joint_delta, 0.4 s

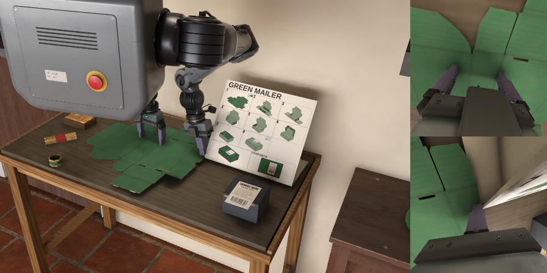R joints 74 11 -123 70 -66 -5 -9, 456 -159 53, -8 -24 -97, -28 -93 25, 0. L joints 32 0 -26 50 -50 -72 54, 530 71 30, 2 -1 -100, -32 -95 1, 92. Torso joints 572. Base. Camera -844 -468 927, 83 19 -52, 24 -97 2

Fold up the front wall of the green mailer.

R500504489502476495508500 L492512489483516517492502 T499 B500500500
